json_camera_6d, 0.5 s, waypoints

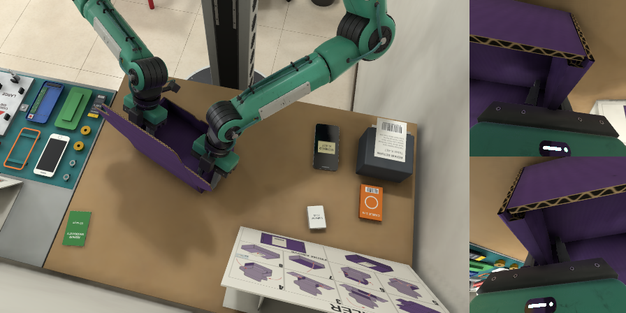R -257 -54 950, -25 69 68, 82 53 -23, 30. L -73 63 901, -25 68 69, 81 53 -23, 30. Base. Camera 876, -2 -38 -93
{"right": {"position": [-0.257, -0.054, 0.950], "rotation": [0.518, -0.498, 0.696, 0.818, 0.525, -0.234], "gripper": 0.030}, "left": {"position": [-0.073, 0.063, 0.901], "rotation": [0.523, -0.502, 0.689, 0.815, 0.532, -0.230], "gripper": 0.030}, "base": [0.000, 0.000, 0.000]}

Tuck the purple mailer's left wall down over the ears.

{"right": {"position": [-0.252, -0.078, 0.911], "rotation": [0.540, -0.563, 0.626, 0.818, 0.526, -0.233], "gripper": 0.030}, "left": {"position": [-0.069, 0.044, 0.875], "rotation": [0.534, -0.549, 0.643, 0.820, 0.522, -0.235], "gripper": 0.030}, "base": [0.000, 0.000, 0.000]}
